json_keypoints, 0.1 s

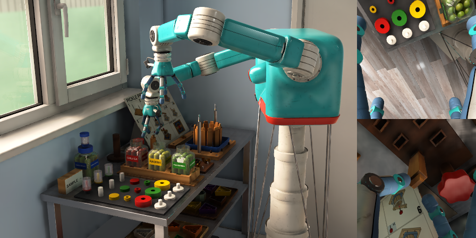R 561 -252 129, 0 0 -100, 93 -36 0, 23, tips 0 -18 123, 91 0 113, 0 18 123, -94 0 110. L 479 104 369, 0 0 -100, 0 -100 0, 126, tips 0 73 123, 73 0 123, 0 -73 123, -73 0 123. Base. Camera 346 1711 732, 5 -96 -27, -100 -5 -1
{"right": {"points": [561.1, -251.4, 249.3, 540.4, -244.0, 129.3, 580.8, -259.7, 129.2], "thumb": [0.0, -18.5, 123.2], "index": [90.8, 0.0, 113.2], "middle": [0.0, 18.4, 123.1], "ring": [-94.3, 0.0, 110.3]}, "left": {"points": [479.4, 104.4, 489.1, 479.2, 31.3, 369.1, 479.2, 177.4, 369.1], "thumb": [0.0, 72.7, 123.1], "index": [72.8, 0.0, 123.1], "middle": [0.0, -72.8, 123.1], "ring": [-72.8, 0.0, 123.1]}, "base": [0.0, 0.0, 0.000]}

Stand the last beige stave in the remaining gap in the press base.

{"right": {"points": [561.1, -252.5, 229.7, 540.4, -244.0, 109.8, 580.5, -259.6, 109.6], "thumb": [0.0, -17.9, 122.4], "index": [94.4, 0.0, 109.8], "middle": [0.0, 18.6, 122.6], "ring": [-97.4, 0.0, 107.2]}, "left": {"points": [479.3, 104.3, 489.1, 479.2, 31.3, 369.1, 479.2, 177.4, 369.1]}, "base": [0.0, 0.0, -0.001]}
